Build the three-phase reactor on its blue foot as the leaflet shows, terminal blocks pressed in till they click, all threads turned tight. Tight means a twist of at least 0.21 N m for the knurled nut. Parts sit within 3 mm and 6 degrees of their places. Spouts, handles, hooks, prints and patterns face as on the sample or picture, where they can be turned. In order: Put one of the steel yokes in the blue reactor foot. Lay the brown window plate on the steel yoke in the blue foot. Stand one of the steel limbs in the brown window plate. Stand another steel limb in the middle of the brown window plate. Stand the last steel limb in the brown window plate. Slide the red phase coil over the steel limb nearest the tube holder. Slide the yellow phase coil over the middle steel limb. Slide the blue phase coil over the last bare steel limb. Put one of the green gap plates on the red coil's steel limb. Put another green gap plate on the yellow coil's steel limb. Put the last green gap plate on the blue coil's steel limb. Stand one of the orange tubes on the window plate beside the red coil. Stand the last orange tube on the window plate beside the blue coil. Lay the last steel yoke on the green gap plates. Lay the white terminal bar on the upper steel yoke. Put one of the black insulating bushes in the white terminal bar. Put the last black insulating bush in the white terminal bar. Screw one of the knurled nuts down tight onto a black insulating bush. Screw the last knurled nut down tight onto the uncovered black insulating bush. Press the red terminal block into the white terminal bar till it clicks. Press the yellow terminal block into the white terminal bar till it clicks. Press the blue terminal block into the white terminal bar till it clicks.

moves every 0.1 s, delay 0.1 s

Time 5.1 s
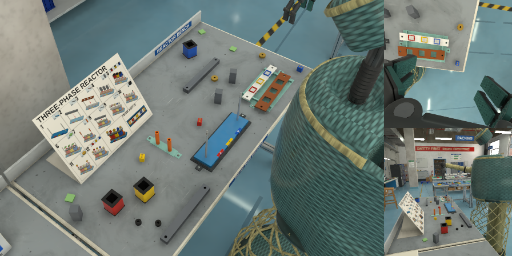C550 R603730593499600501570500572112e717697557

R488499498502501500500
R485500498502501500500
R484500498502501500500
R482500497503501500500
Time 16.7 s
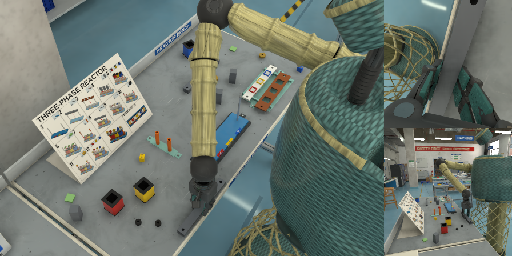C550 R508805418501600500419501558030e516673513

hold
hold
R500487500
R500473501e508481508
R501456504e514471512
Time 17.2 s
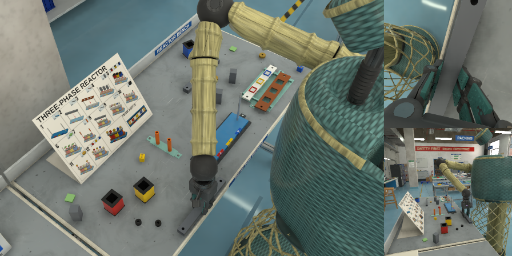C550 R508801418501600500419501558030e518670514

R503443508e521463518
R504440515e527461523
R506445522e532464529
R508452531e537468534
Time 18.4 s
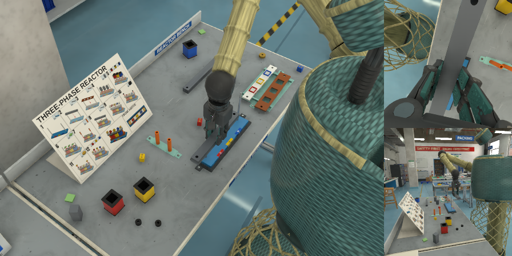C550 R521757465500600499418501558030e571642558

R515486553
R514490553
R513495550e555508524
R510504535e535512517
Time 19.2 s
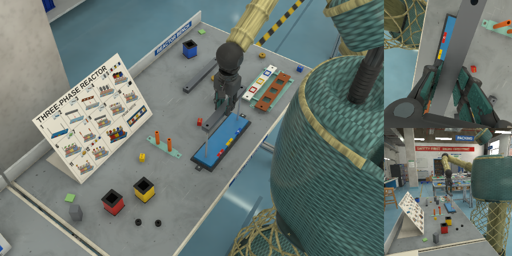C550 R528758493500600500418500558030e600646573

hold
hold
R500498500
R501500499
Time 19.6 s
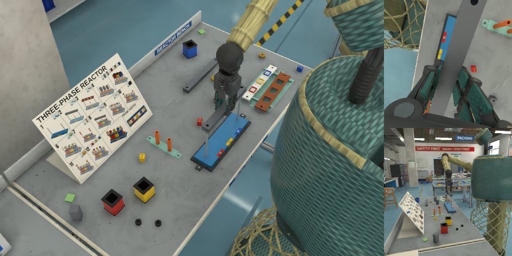C550 R528759493500600500418500558030e600646573

R501502499
R501502500
R500501500
R500500499
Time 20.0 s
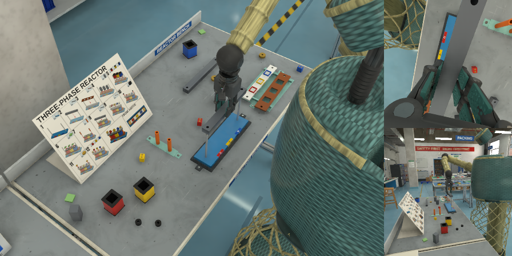C550 R528761493500600500418500558030e599647573

R500501499
R500501499
R500501499
R500501499
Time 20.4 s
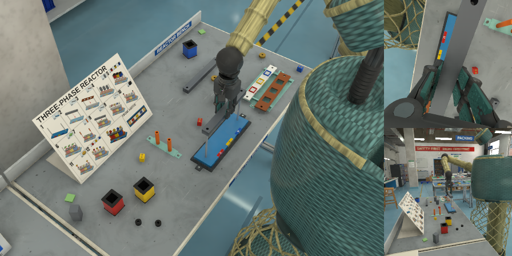C550 R528763493500600500418500558030e597648573

R500501500
R500501500
R500501500
R501501499
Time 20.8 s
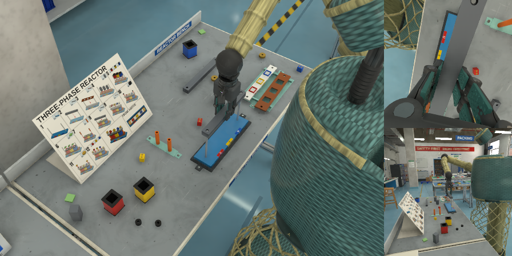C550 R528766493500600500418500558030e596649573

R501501499
R500501499
hold
hold
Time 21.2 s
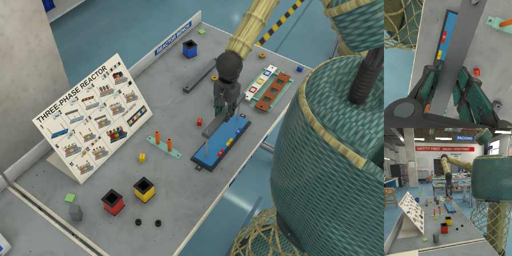C550 R528767493500600500418500558030e595650573

hold
hold
hold
R500507500e497510502
R500518499e492516504
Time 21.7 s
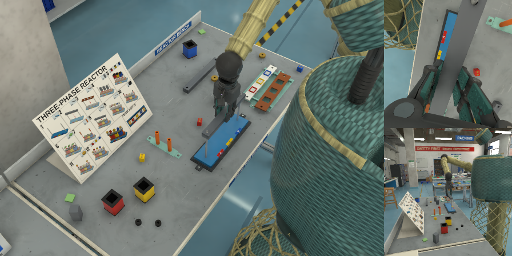C550 R528768493500600500418500558030e595652574

R501528500
R500533500
R500536499e483526501
R501535499
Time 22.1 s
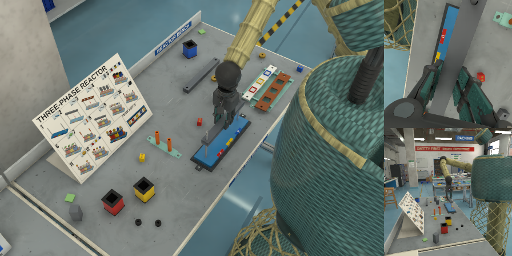C550 R528782493500600500418500558030e588662575

R501533499
R501528499e489520501
R500518499e494514502
R500509499e497506501
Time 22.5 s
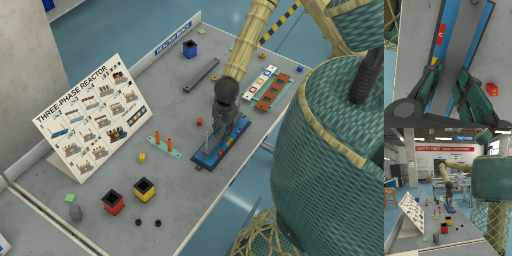C550 R528798493500600500418500558030e582672575

Re501500501
hold
hold
R500500500500500500512
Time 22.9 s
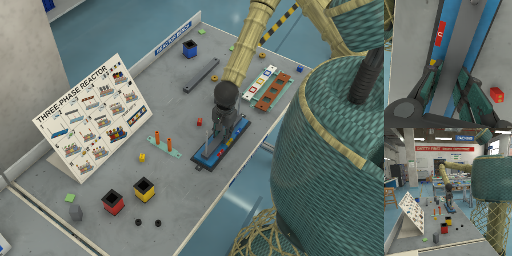C550 R528800493500600500418500558030e582673575

hold
hold
hold
R500499499
R500489499
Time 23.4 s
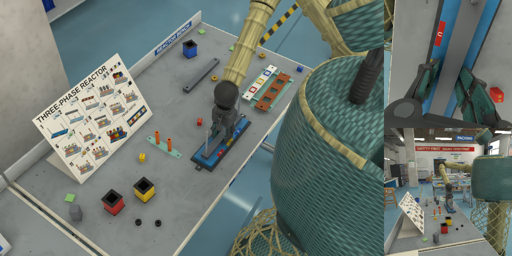C550 R528800493500600500418500558042e582672575

R500477500500500500524e509484500
R500463501e516474500
R501454501500499500500e522468500
R502449504e527464499
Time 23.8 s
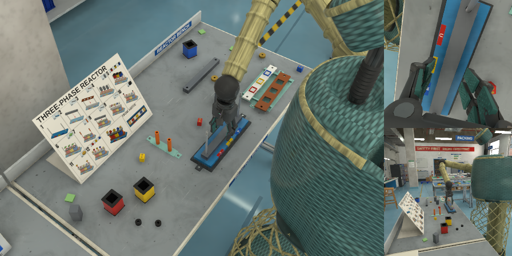C550 R528788493500600500418500558066e588662575

R503448507e531465499
R505448512e538468500
R508451517e545473502
R512459527e553482504
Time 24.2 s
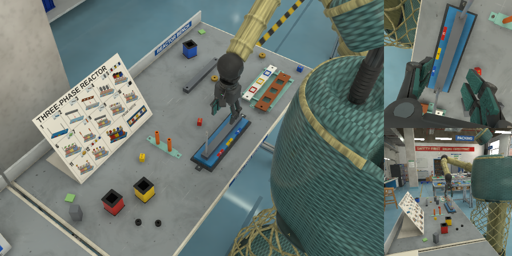C550 R530765497499600500418499557066e605648575

R517471536e558492507
R520486543500499500500e560504509
R522500546e557513509
R525508547e555518507
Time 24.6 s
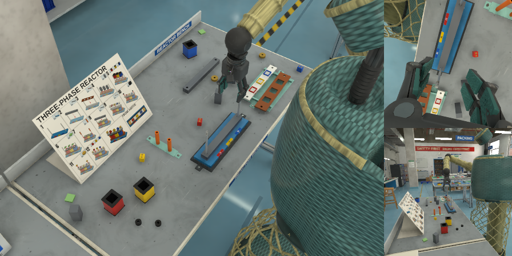C550 R538755513499600500417499556066e630649578

R527511545e554519505
R530511542e555521503
R533511540e557523500
R536512538e558524496
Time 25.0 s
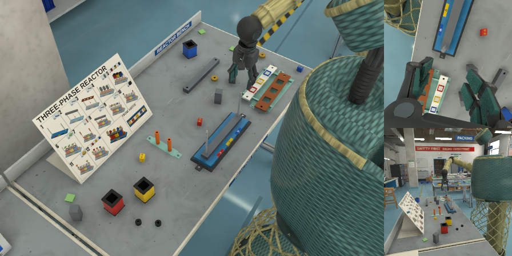C550 R550759532499600500417499556066e655659580

R539512536500499499500e559526493
R541511532e560529490
R543512529e560531486
R543517527e558535483
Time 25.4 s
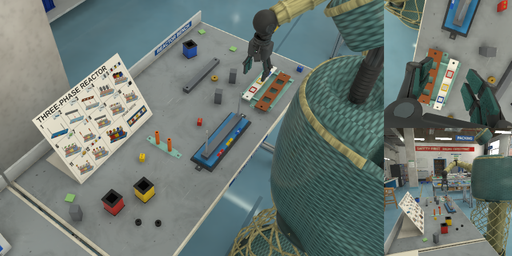C550 R567764547499600499417500555066e682671575

R540523525
R535533521501499499500
R528541517
R520547512
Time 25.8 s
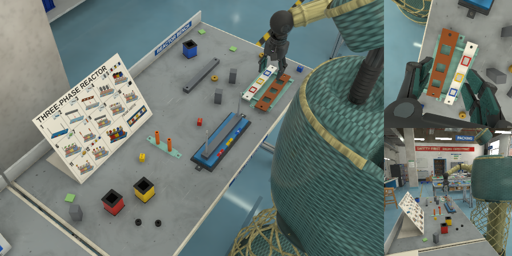C550 R583775558499600499416500555066e699685569

R512547507
R506539503
R502527500
R501513499
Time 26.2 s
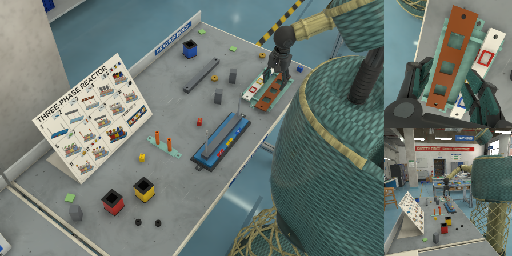C550 R588794561500600500416500555066e697687570

R500504499
hold
hold
hold
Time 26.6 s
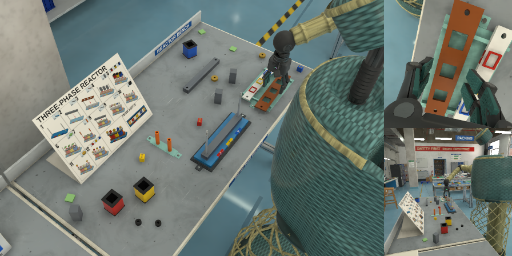C550 R588796561500600500416500555066e696687571

hold
hold
R499498499
Re503505499
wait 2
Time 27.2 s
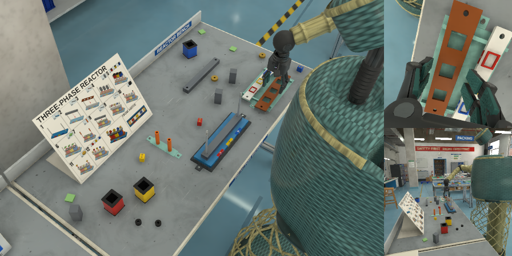C550 R587796560500600500416500555066e697689570

R500500500
R500505500
R500512500
R501516500
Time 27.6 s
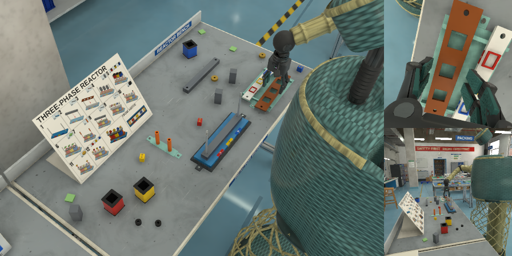C550 R587797561500600500416500555066e696689571

R500514499
R500510499
R500505500
R500502500
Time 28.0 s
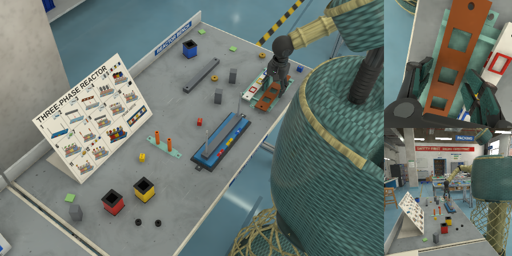C550 R588803561500600500416500555066e693689572

hold
R500500499500500500473
hold
hold
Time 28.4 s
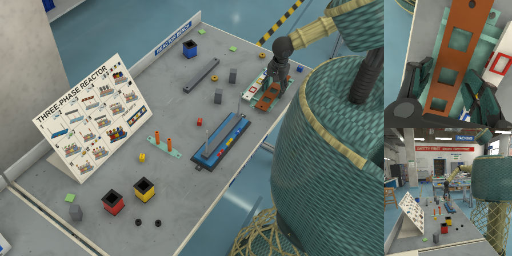C550 R588803561500600500416500555055e693689572

hold
hold
hold
R499487500
R499473500
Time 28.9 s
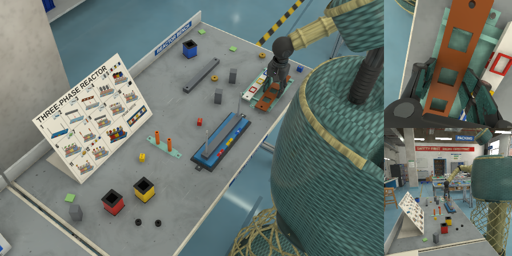C550 R588802561500600500416500555054e694689572

R498459499
R496450497
R493446496
R490446494
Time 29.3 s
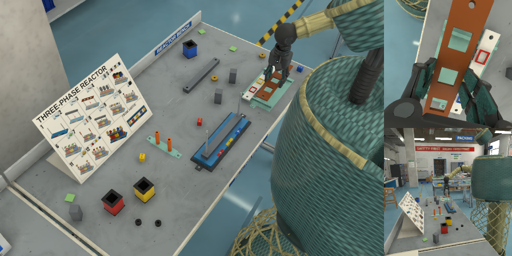C550 R586781560499600500416499555054e701687567

R485447492500501500500
R480450488e484479506
R471458482e469468512
R463469477e455459516
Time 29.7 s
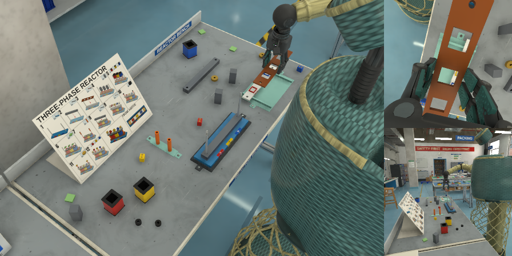C550 R578761555499600500417499555054e695678570

R457481473e445460518
R455491470499501500500e437463517
R455498467e433467515
R457500465e432472510
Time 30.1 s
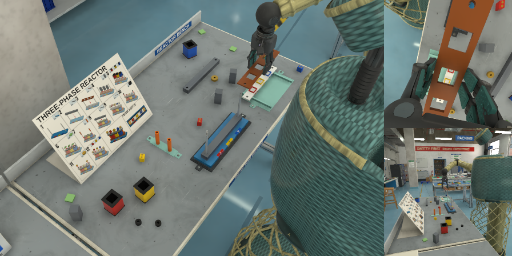C550 R560756542500600500417500556054e668661577

R460499461e434476506
R463499457e436479503
R466499455500501501500e437481500
R470500453e439485498
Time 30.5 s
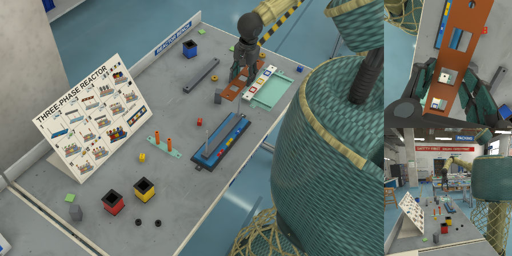C550 R544755524500600500418500557054e640651579

R473500451e440486495
R475500450e440486491
R476501450e440488488
R478504452e442492487
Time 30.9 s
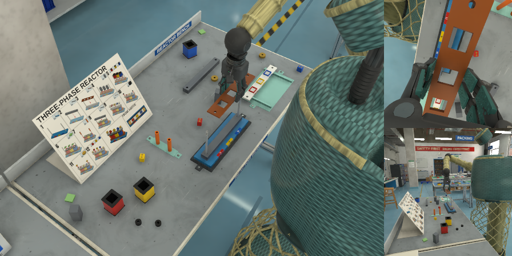C550 R533755503500600501418499557054e613644575

R485510465
R492514481
R497511492499501501500
hold
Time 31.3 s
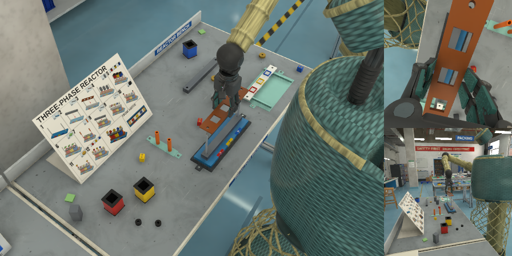C550 R528760493500600500418500557054e599644572

hold
hold
R500500500
R500503500
